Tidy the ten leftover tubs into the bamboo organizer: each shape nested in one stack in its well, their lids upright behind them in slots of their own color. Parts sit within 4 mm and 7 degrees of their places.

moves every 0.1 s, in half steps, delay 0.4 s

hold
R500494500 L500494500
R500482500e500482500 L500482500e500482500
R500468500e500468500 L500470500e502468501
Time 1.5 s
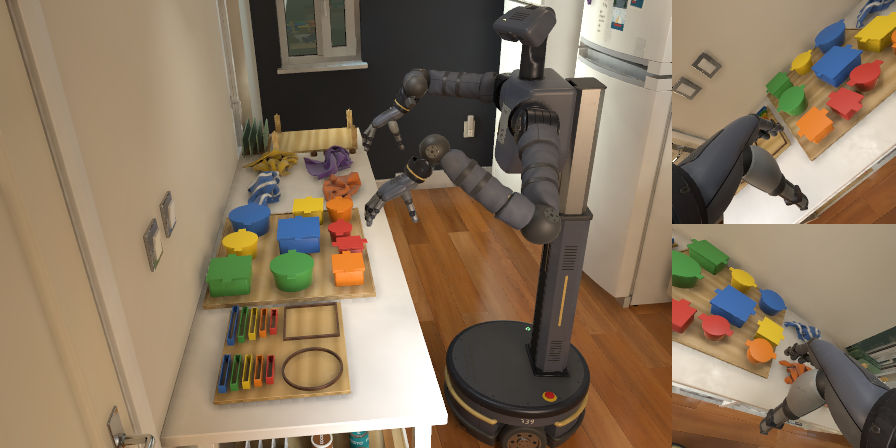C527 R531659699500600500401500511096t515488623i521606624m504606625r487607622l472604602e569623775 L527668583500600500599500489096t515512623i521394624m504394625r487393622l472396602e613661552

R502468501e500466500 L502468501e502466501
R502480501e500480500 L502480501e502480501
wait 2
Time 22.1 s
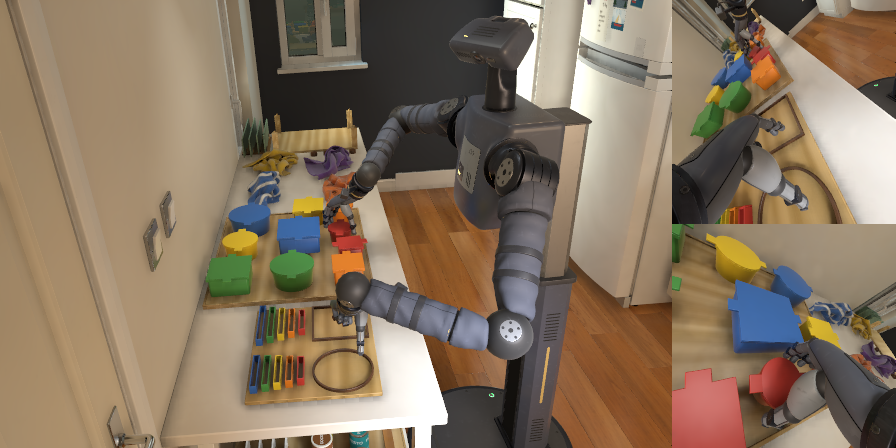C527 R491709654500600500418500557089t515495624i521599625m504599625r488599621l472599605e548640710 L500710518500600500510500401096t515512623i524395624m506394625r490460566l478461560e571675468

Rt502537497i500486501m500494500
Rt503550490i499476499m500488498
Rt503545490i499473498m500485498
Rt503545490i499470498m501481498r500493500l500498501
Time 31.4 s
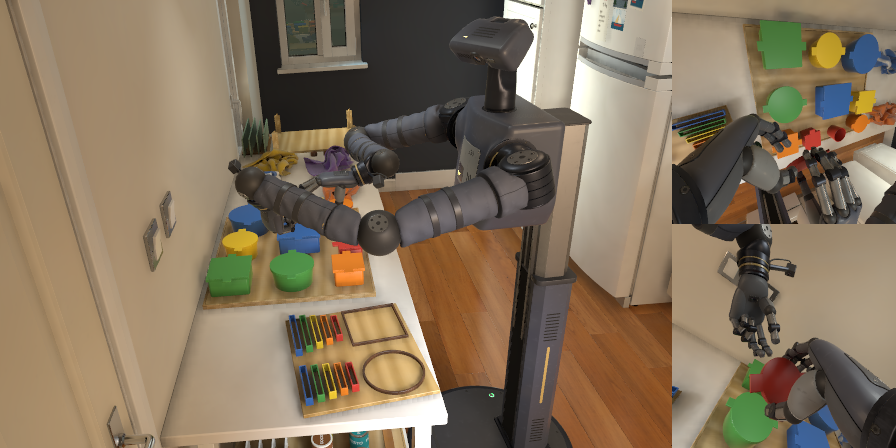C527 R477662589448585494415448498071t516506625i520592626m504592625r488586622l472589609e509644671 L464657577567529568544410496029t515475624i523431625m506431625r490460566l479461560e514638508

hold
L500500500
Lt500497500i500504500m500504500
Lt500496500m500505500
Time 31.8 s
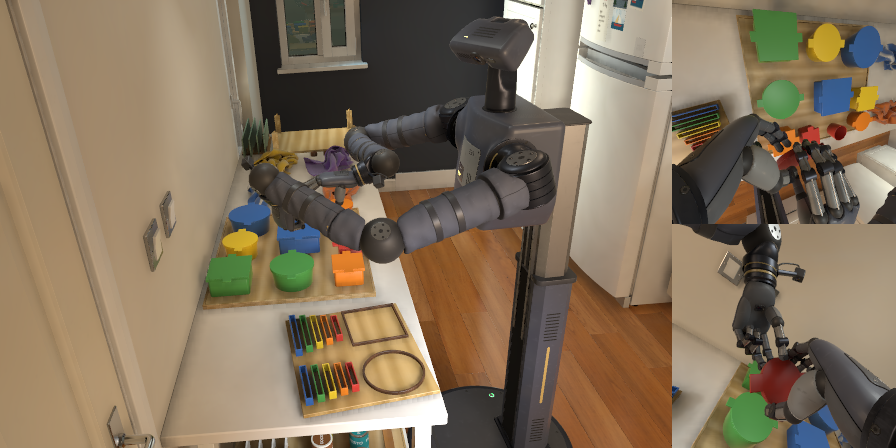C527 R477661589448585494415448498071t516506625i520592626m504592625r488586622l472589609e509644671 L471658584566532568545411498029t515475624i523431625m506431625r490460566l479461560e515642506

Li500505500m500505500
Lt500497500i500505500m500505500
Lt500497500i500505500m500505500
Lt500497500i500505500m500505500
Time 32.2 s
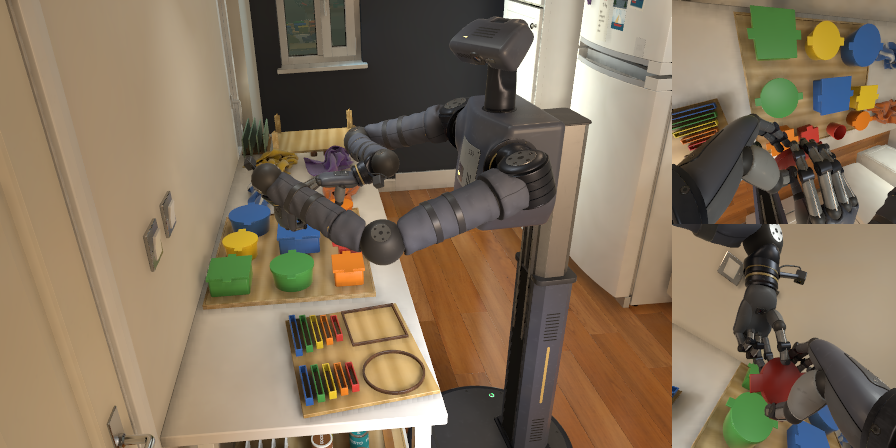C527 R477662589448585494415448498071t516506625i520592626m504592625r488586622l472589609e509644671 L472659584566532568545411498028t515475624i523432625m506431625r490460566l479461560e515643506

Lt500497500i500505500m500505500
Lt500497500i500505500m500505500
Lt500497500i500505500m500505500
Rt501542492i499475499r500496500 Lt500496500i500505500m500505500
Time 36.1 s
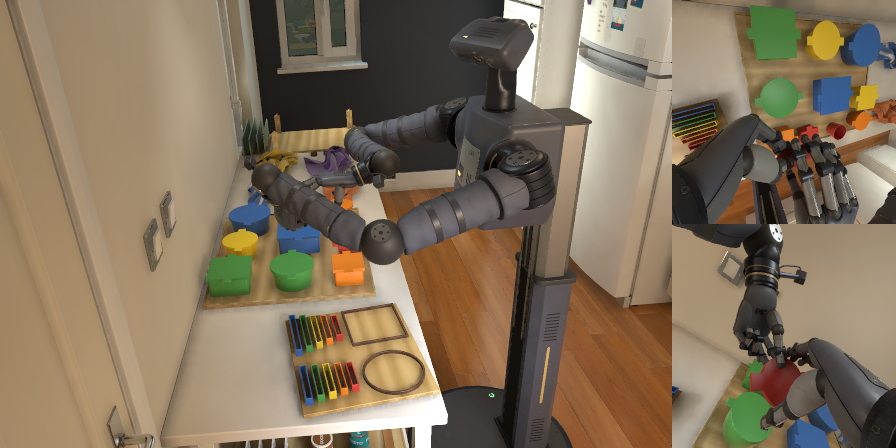C527 R477661589448585494415448499095t516492624i521601625m504602625r487602622l472601604e509644671 L472659584566532568545411498000t515461624i524449625m507450625r490458556l478458551e515643506

R525550565506494468500t500511502i500494501m500497500r500498500l500499501e548494578 L502530430489506513500
R522562566504496467500t500525500i500488501m500493500r500499500e557492581 L514530411486508516500
R521566565505496470500t499500500i500501500m500499500 L518528404486510516500
R521566565506494472500t500511500i500494501m500496500 L521528403486510516500
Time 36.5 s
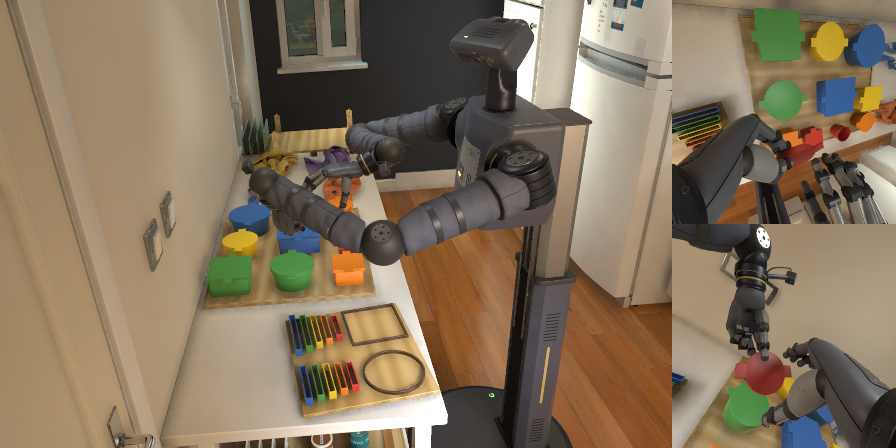C527 R483659594456590494410456496086t515498626i521598626m504600626r488598622l472599605e510642675 L470662581566534567546411499000t515461624i524449625m507450625r490458556l478458551e515643506

R522568568505496474500t500483497i500507498m500502499 L520528405486510516500
R521568570503496480500t500488498 L518528406486510516500e538496431
R521568570502496484500m500502500 L518528406485510518500
R522566566501498485500 L520528407485510518500
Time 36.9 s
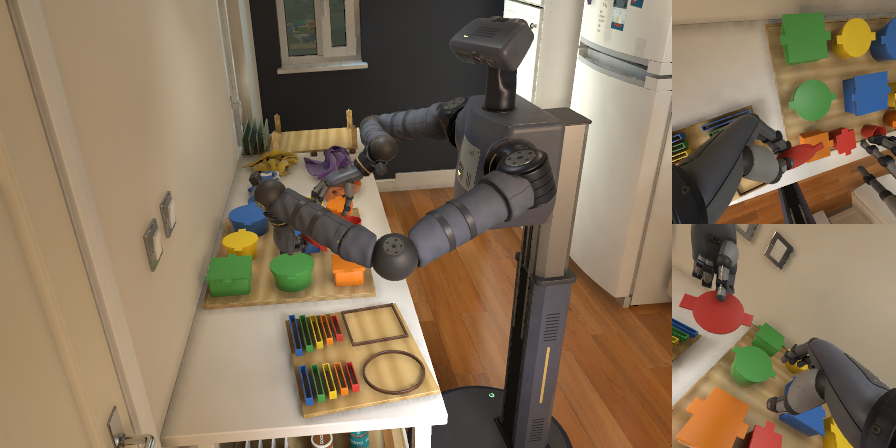C527 R489673609478598497403478491068t515511627i521592627m504596626r488598622l473596606e523641692 L473669562566548558556418504000t515461624i524449625m507450625r490458556l478458551e520644494

R521562563502500488500 L520530407486510516500
R518552554502500490500 L518530406486508516500
R513540539500498494500 L518528406486508516500
R508524524501498496500 L520528407486510516500m498519488r500499500
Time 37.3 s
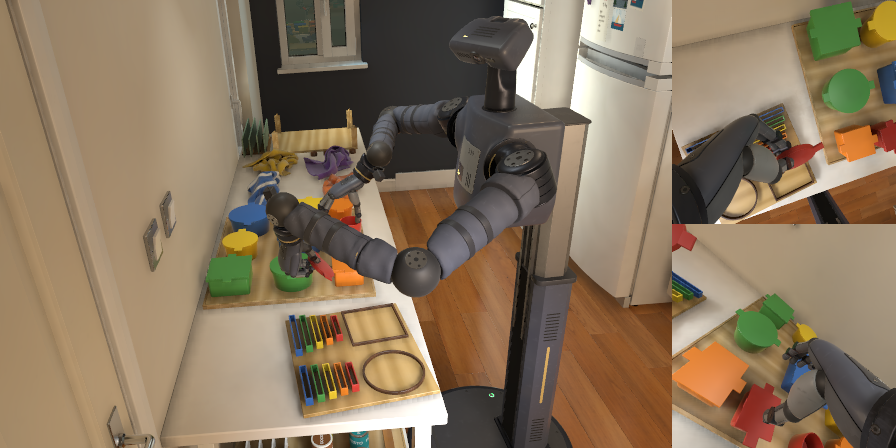C527 R494688624493600499401493488084t515498625i521596625m504597625r488598622l473596606e539638706 L477676541562562548567426509000t515461624i524449625m507450625r490458556l478458551e529645479

L519530409486510516500
L519532415487506512500
L518534423491504507500
L517536432496504505500
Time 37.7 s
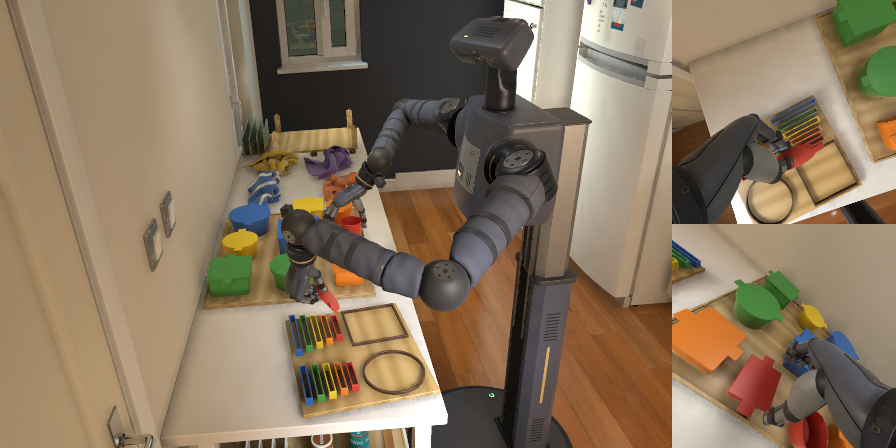C527 R498698635500600500401500487085t515497625i521596625m504597625r488598622l473596606e551634712 L481683520556574536576436512000t515461624i524449625m506450625r490458556l478458551e540645467

L514536439
R500500500 L513534447e530494481
L512530457
L506518472
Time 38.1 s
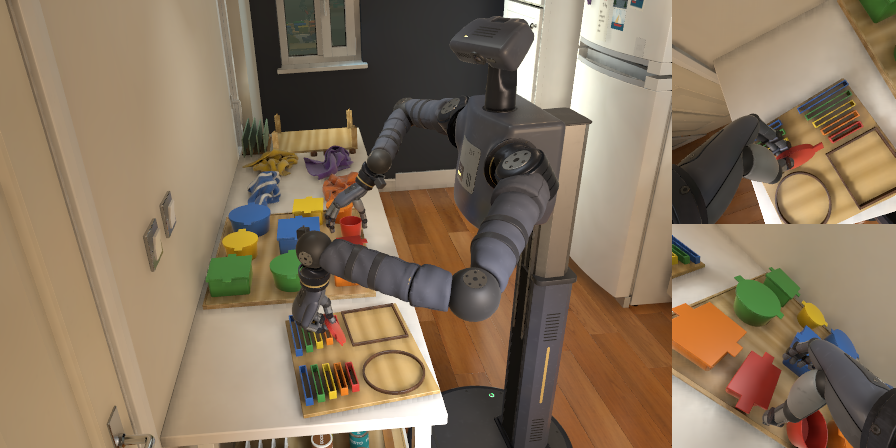C527 R498698635500600500401500487085t515497625i521596625m504597625r488598622l473596606e552634713 L484690502552581527582444513000t515461624i524449625m506450625r490457556l478458551e551644458

L504508489
hold
hold
hold
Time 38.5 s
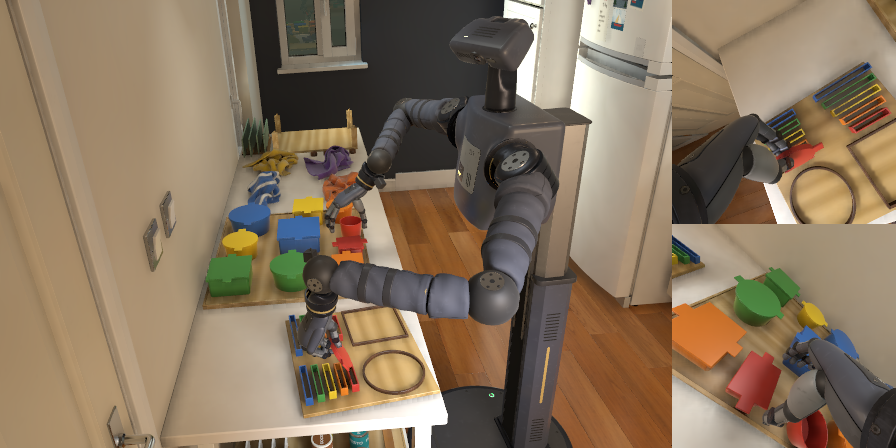C527 R498698635500600500401500487085t515497625i521596625m504597625r488598622l473596606e552634713 L487697491551581527582444512000t515461624i524449625m506450625r490457556l478458551e558644454

R500514500 L500502500497500503500
R500528500 L501504498496502505500
R500534500 L504510500
R499534502 L506514500
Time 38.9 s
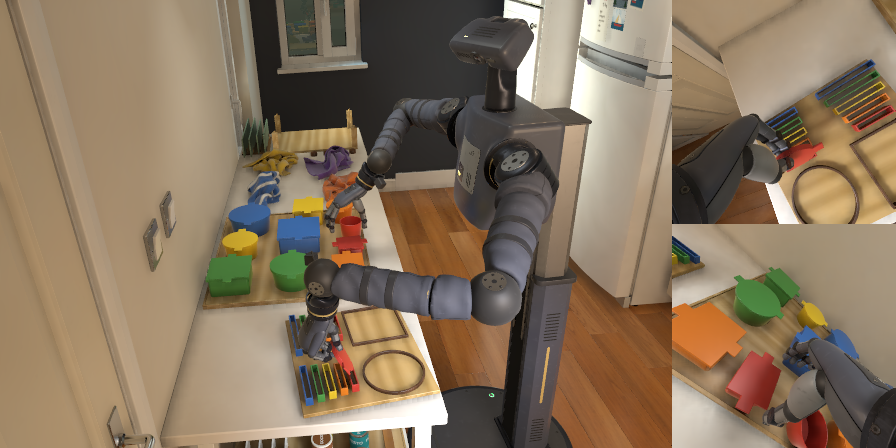C527 R498699635500600500401500487085t515497625i521596625m504597625r488598622l473596606e552634713 L487698490551582527582444512000t515461624i524449625m506450625r490457556l478458551e559644453

R500530500 L508516501
R502524501 L508514501
R502514501 L506512500
L504508501
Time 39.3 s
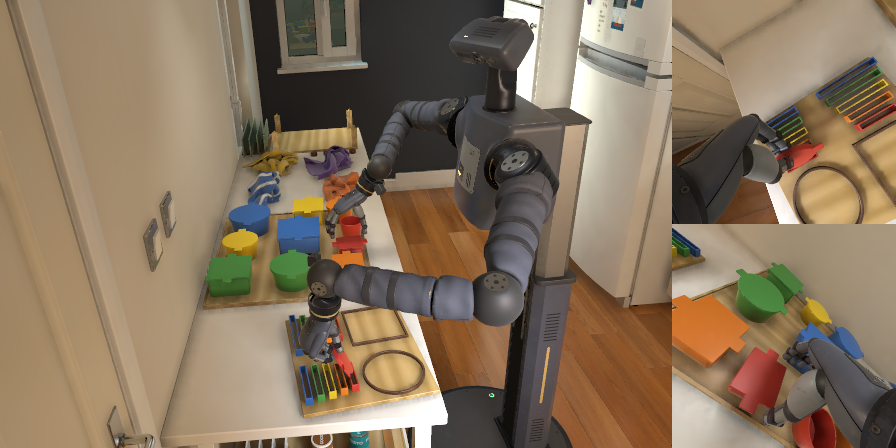C527 R498704635500600500401500487085t515497625i521596625m504597625r488598622l473596606e551636712 L488699490550583525583446512000t515461624i524449625m506450625r490457556l478458551e560644453

L504504501
Rt500503500i500495500m500496500r500496500l500496502
Rt500511500i500487500m500488500r500488500l500489503
Ri500487500l500489502 L502506501
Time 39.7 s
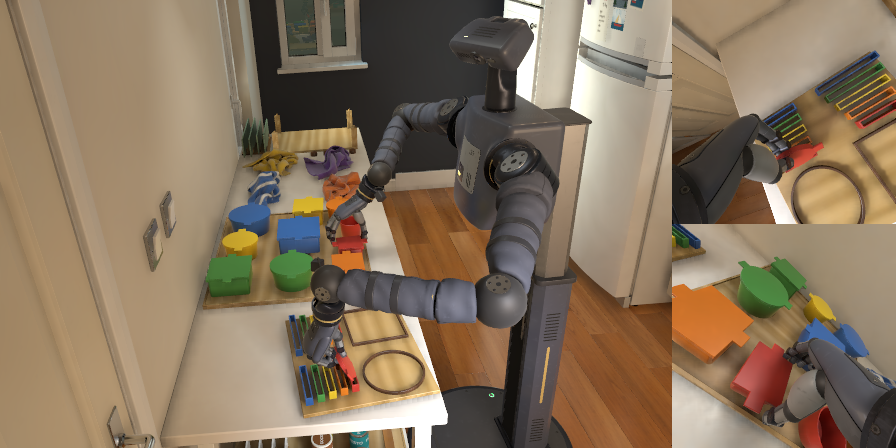C527 R498709635500600500401500487085t515497625i521596625m504597625r488598622l473596606e551638712 L489702490550583525583446512000t515461624i524449625m506450625r490457556l478458551e561645453

Rt500510500i500495500m500489500r500489500l500495501
Ri500496501m500501500r500497500l500501499
Rt502528499i500487500m500497499
Rt503545493i499477498m501491498
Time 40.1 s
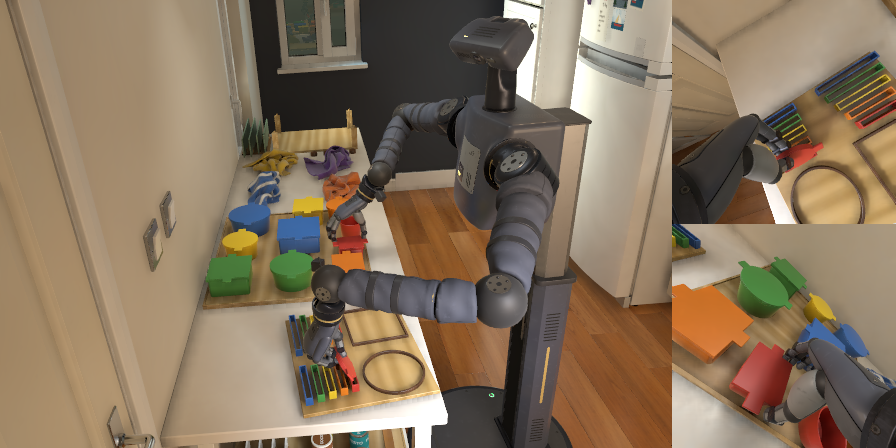C527 R498709635500600500401500487072t515502625i521589625m504590626r488590622l473588610e551638712 L489702490549583525584447513000t515461624i524449625m506450625r490457556l478458551e561645453

Rt504547491i499473497m501487498
Rt504546490i499470496m501484498r500499500l500498500
Rr500498500
Lt507460475m499518489
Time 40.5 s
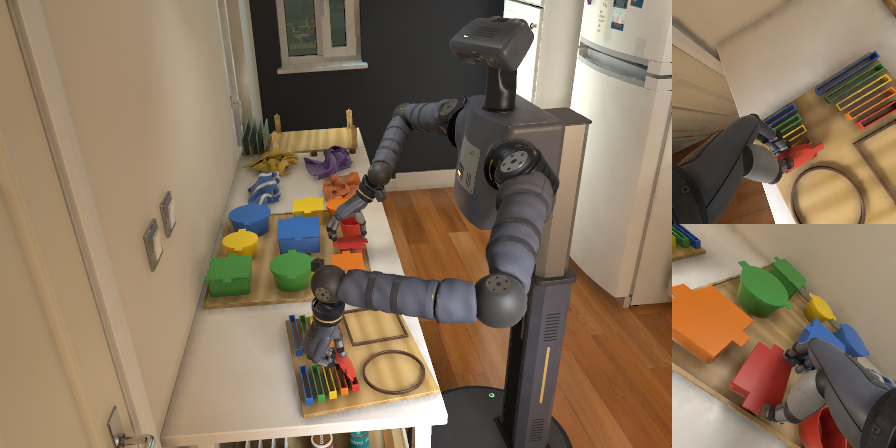C527 R498709635500600500401500487070t515505625i521589626m504590625r488584622l473587609e551638712 L489702490549583525584447513000t515461624i524449625m506450625r490457556l478458551e561645453

Rm500484498
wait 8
R498500499
hold
hold
hold
R504500523500504500500 L502500501
